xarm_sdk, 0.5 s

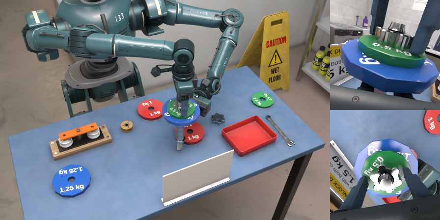R 482 138 229, 1 0 -100, -96 28 -1, 68. L 483 132 167, 50 -87 -1, -87 -50 0, 26. Base. Camera 1267 -283 1056, -66 30 -69, 42 91 0
right.set_servo_cartesian([482.2, 138.0, 229.5, -179.4, 0.1, -106.2])
right.set_gripper_position(523)
left.set_servo_cartesian([483.1, 132.0, 166.8, 174.5, -89.3, -54.5])
left.set_gripper_position(204)
base.move(0.0, 0.0, 0.0)

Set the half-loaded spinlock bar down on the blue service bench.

right.set_servo_cartesian([481.5, 121.8, 256.2, -179.4, 0.1, -102.4])
left.set_servo_cartesian([482.3, 131.8, 166.9, 144.3, -88.9, -24.2])
left.set_gripper_position(62)
